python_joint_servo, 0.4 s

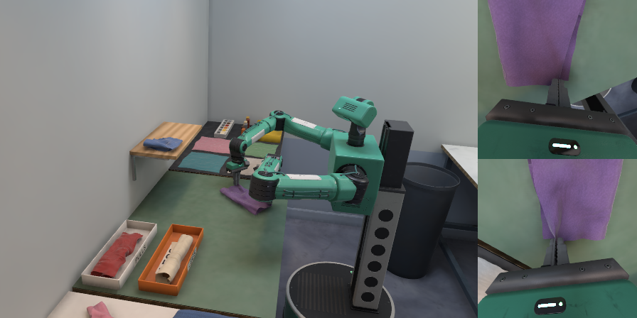R joints 99 26 -101 93 97 -81 -75, 609 -79 836, 0 1 -100, 63 78 1, 3. L joints 100 31 -100 126 93 -81 55, 417 74 835, 1 0 -100, -63 -78 0, 0. Torso joints 484. Base. Camera 316 1724 1754, 14 -91 -39, -98 -18 5
right.servo_j([1.721, 0.449, -1.771, 1.618, 1.698, -1.421, -1.313])
right.gripper.move(0.003)
left.servo_j([1.737, 0.547, -1.741, 2.207, 1.626, -1.418, 0.965])
left.gripper.move(0.000)
torso.move(0.484)
base.move(0.000, 0.000, 0.000)

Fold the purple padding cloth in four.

right.servo_j([1.715, 0.452, -1.773, 1.620, 1.694, -1.418, -1.317])
right.gripper.move(0.004)
left.servo_j([1.730, 0.543, -1.744, 2.209, 1.617, -1.413, 0.975])
left.gripper.move(0.001)
